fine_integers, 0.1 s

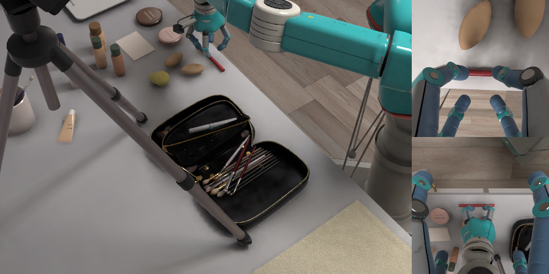R 477 -77 248, 0 0 -100, 0 100 0, 126, tips 0 -73 123, 72 0 123, 0 72 123, -72 0 123. L 551 -9 56, 0 0 -100, 100 5 0, 40, tips 0 27 123, 27 0 123, 0 -26 123, -26 0 123. Camera 261 1191 1175, 16 -62 -77, -98 -20 -5
47704,-7690,24755,20,-31397,-3,12610,0,-7254,12323,7236,0,12329,0,7236,12329,-7236,0,12329,55128,-871,5575,-21698,-22708,51,3978,0,2672,12347,2674,0,12312,0,-2645,12285,-2606,0,12262

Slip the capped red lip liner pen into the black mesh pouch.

47703,-7685,24754,23,-31406,-4,12610,0,-7253,12323,7235,0,12329,0,7235,12329,-7235,0,12329,55174,-782,5020,-21701,-22706,51,3959,0,2662,12347,2694,0,12277,0,-2689,12297,-2648,0,12273
